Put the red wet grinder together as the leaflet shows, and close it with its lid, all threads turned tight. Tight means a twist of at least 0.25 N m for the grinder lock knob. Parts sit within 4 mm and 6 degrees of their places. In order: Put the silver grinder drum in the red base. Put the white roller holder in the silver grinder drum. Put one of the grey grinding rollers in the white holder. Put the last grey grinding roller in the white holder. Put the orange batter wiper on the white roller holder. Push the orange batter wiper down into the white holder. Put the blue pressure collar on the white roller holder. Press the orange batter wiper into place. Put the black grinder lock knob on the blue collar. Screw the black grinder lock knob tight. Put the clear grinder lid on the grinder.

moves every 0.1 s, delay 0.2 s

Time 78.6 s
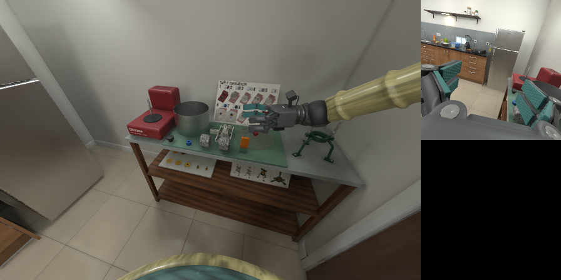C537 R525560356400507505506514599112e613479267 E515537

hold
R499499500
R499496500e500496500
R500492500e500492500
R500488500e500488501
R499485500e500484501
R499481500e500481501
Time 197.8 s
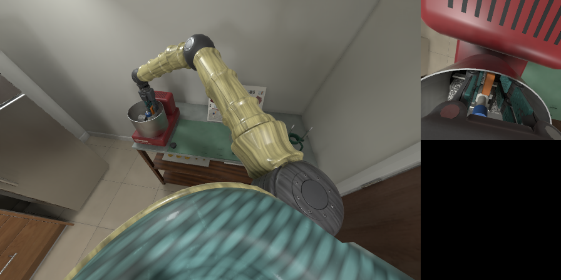C552 R395666446501600499599499484034e487556389 E461552

R500499500500500500466
R499499500
hold
R499500499
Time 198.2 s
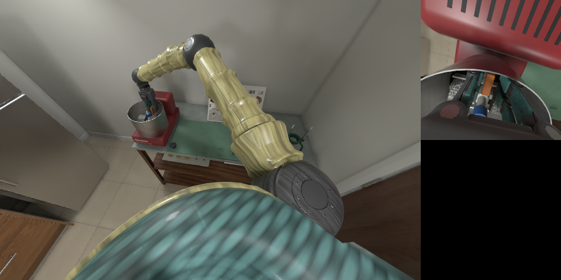C552 R395666446501600499599499484024e487556389 E461552

hold
hold
hold
hold
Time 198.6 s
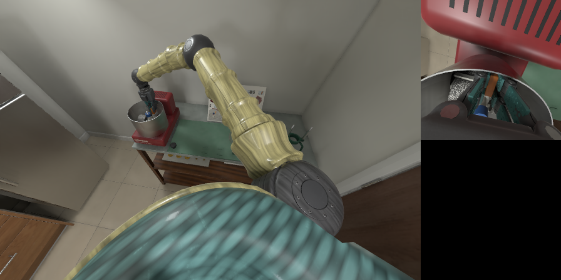C552 R394666446501600499599499484013e486556389 E461552

hold
R500499500500500500518
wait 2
R500499499
hold
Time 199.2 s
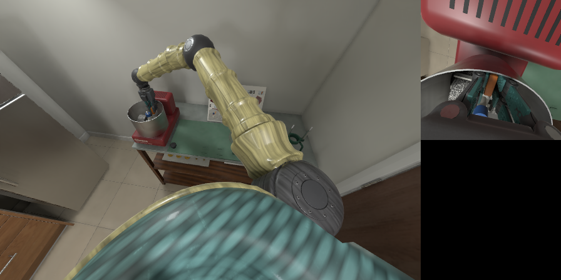C552 R394666446501600499599499484031e486556389 E461552

hold
R500492500
R500480500
R500466499
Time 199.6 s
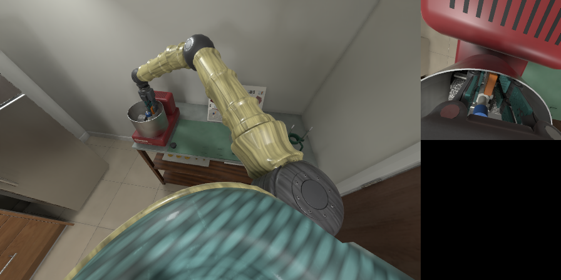C552 R395665446501600499599499484031e486556389 E461552

R500456498500499500500e506472496
R500454497500495500500
R502457496500490500500
R506462491500486500500
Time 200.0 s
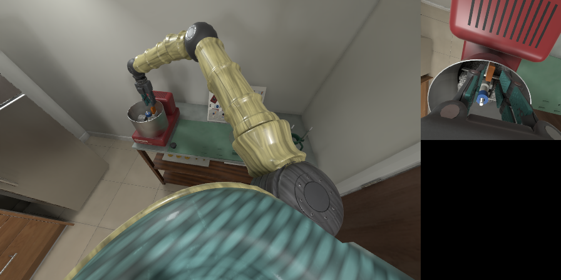C552 R395647446500600500599500487031e490545388 E461552

R512463485500484500500
R517468477500482500535
R521475470500482500500
R524486465499482499500
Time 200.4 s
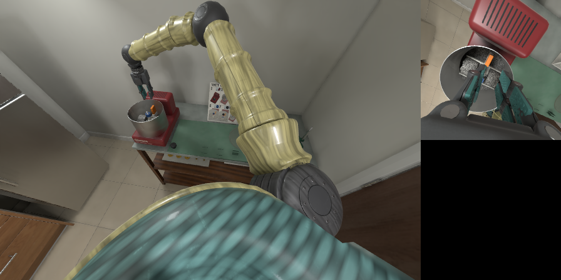C552 R398633441500600500600500507031e496536387 E461552

R525497463499482499500
R526507464499482499500
R526513465499482499500
R524519465499482500500
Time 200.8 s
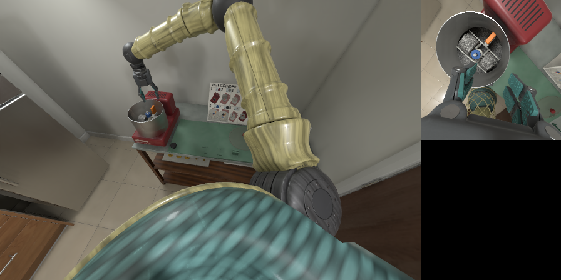C552 R410629424500600500593500538066e515524387 E461552

R522524467500482500500
R521528470500482499500
R519531472499482499500
R518535475499482500500
